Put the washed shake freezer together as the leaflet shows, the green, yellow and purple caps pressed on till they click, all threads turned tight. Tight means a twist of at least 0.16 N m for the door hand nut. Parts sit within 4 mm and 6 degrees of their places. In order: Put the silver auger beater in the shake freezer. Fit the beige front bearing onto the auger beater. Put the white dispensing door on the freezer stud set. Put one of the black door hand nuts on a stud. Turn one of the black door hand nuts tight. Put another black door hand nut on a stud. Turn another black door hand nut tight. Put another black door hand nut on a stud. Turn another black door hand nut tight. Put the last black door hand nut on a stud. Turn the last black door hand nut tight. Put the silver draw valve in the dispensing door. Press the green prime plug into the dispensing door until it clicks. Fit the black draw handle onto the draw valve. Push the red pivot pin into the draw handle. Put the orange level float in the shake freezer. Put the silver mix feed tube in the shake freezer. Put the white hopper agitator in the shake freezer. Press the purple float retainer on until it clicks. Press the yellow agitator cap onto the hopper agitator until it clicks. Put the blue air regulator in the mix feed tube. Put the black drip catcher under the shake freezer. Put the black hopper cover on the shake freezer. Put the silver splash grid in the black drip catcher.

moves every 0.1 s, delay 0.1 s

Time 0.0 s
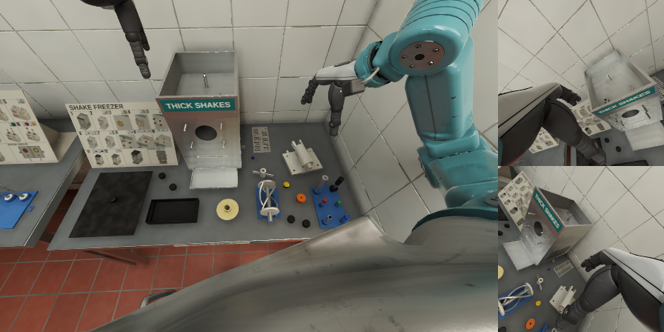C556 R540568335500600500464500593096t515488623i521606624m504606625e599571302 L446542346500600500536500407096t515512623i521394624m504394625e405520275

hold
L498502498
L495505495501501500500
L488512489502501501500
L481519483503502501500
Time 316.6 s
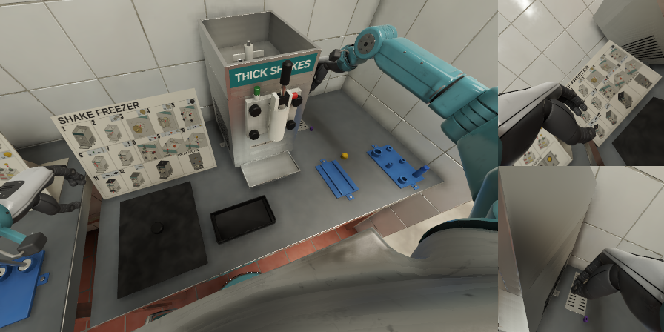C556 R549589394467594493478500598000t515541625i517552626m506544574e602551309 L401591294494595531518531407036t516479624i524428625m506428625e371548194

Rt501510496i502489496
R501501500500501500500t501506498i501493498
R502503500500502501500t501496499i500503500
R505506500501504502500t500483500i498518501m500500502
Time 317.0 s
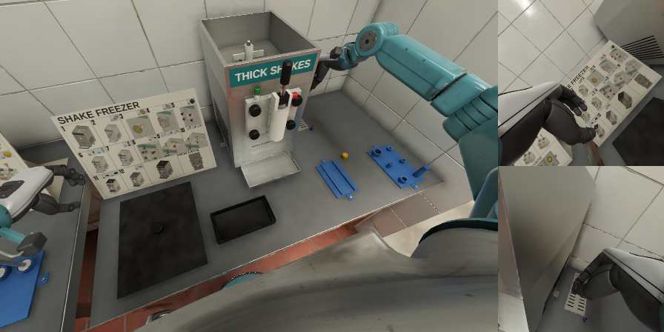C556 R549590394467594493479500598000t515540624i517551626m506544571e602551309 L401591294494595531518531407036t516479624i524428625m506428625e371547194

R509512500501508503500t501478500i499523501m500500503
R513517501502511504500t500479500i499523500
R516523501502514506500t500488500
R518525501502516507500
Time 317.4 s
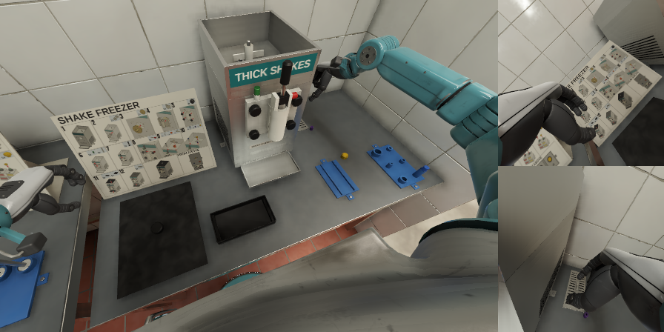C556 R554597394460592501495497600027t515518624i516575626m506544574e606553304 L401591294494595531518531407036t516479624i524428625m506428625e371547194

R518526501502516507500
R518526501503516507500
R518527501503517507500t500501500i499499499
R519527501503517506500
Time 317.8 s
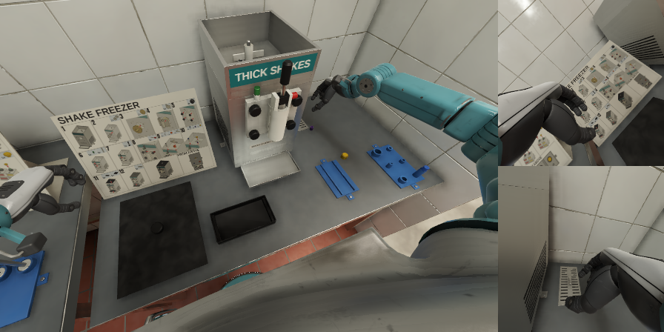C556 R562609396452586516522494597029t515517624i515577625m506544574e610556299 L401591294494595531518531407036t516479624i524428625m506428625e371547194

R518526501502517506500i500499500
R518527501502517507500
R518527501503517507500
R518527501503517507500
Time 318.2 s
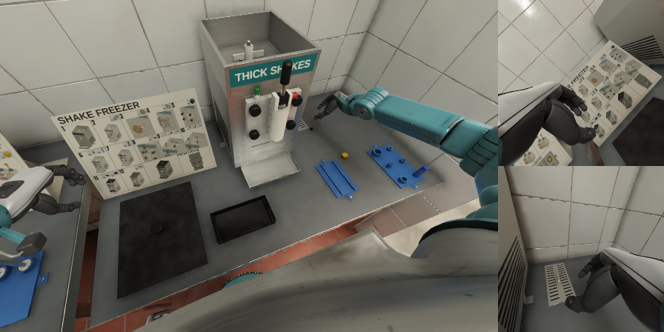C556 R569619396450581529543494590028t515517624i515576626m506544574e610562296 L401591294494595531518531407036t516479624i524428625m506428625e371547194

R517526502502517507500
R517527502502517507500
R517527501503517507500
R515527502503517506500
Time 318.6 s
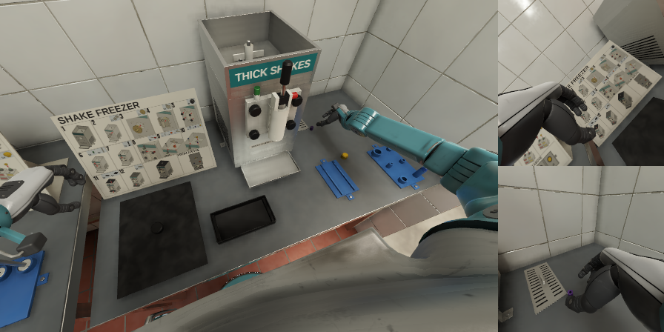C556 R576630398450575544564497577028t515517624i515576626m506544574e606573292 L401591294494595531518531407036t516479624i524428625m506428625e371547194

R510528506502514505500e478525499
R504526508501510504500e476520505
R499518508501506502500e480514506
R496511506
